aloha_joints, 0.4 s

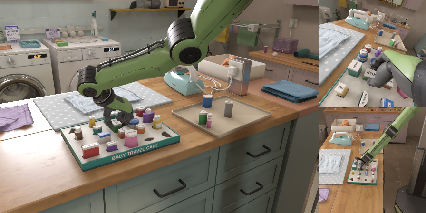R joints 18 33 45 -91 155, 335 -577 47, 10 -31 -95, -97 -23 -3, 25, tips 15 26 124, 24 66 126, 6 66 125, -11 43 56. Torso joints 928. Base. Camera 457 268 467, -29 -88 -39, -95 30 2
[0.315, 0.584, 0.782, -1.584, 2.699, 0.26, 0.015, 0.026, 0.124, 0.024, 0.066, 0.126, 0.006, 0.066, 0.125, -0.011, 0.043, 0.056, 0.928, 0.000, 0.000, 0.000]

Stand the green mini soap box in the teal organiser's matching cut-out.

[0.282, 0.599, 0.872, -1.654, 2.704, 0.36, 0.015, 0.021, 0.125, 0.024, 0.072, 0.126, 0.006, 0.073, 0.125, -0.011, 0.042, 0.058, 0.928, 0.000, 0.000, 0.000]
